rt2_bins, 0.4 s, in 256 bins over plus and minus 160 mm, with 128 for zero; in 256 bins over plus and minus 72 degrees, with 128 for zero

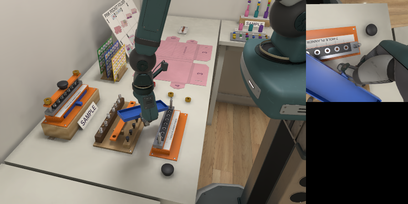R 444 1 927, 28 -53 -80, -37 71 -60, 0, tips 47 48 119, 20 46 120, 5 42 113. Base. Camera 365 656 1486, 6 -79 -60, -100 -8 0

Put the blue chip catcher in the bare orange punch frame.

0 97 115 128 128 129 187 255 128 128 128 128 128 128 128 128 128 128 128 128
